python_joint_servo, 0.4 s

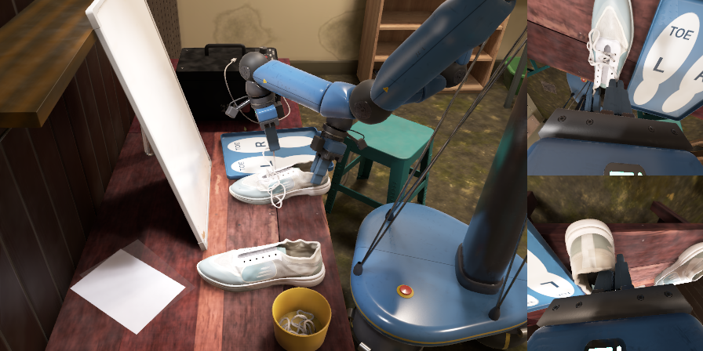R joints -39 -5 95 10 -64 2, 383 72 57, 24 39 -89, -58 79 19, 9. L joints -19 26 70 2 -112 -134, 505 60 134, -27 5 -96, 41 -89 -17, 0. Torso joints 497. Base. Camera 239 1090 825, 22 -77 -60, -96 -28 1
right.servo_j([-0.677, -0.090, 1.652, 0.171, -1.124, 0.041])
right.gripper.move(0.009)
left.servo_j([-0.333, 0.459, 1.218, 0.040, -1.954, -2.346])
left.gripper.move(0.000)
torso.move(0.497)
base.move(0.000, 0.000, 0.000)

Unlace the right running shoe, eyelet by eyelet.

right.servo_j([-0.680, -0.089, 1.641, 0.164, -1.115, 0.045])
right.gripper.move(0.000)
left.servo_j([-0.306, 0.384, 1.566, 0.159, -1.957, -2.302])
